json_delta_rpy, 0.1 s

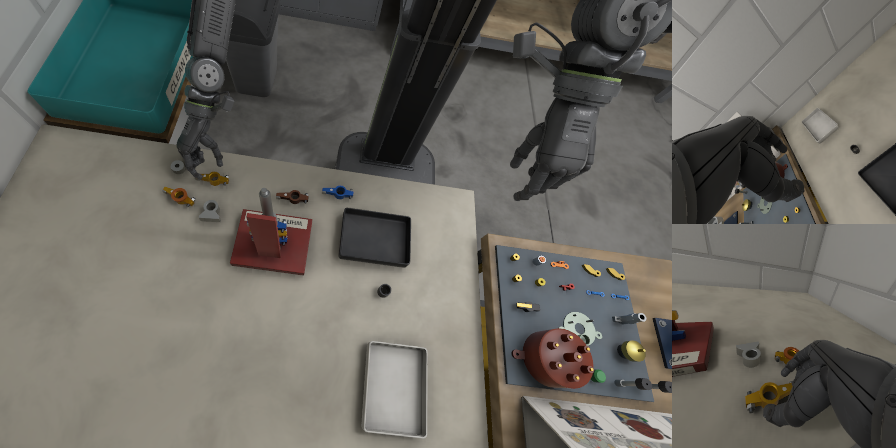R 421 -532 38, 33 38 -87, 76 -65 0, 26, tips 13 12 104, 13 66 105, 5 36 62, -8 34 56, -18 33 50. L 543 1 360, 0 0 -100, -100 0 0, 26, tips 12 -13 105, 13 -65 105, 5 -37 62, -9 -34 56, -18 -33 50. Base. Camera 823 -266 748, -40 5 -91, -11 99 11

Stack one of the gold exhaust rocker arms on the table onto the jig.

{"right": {"position": {"x": 0.5, "y": 0.6, "z": -5.7}, "grip": 0.32}}
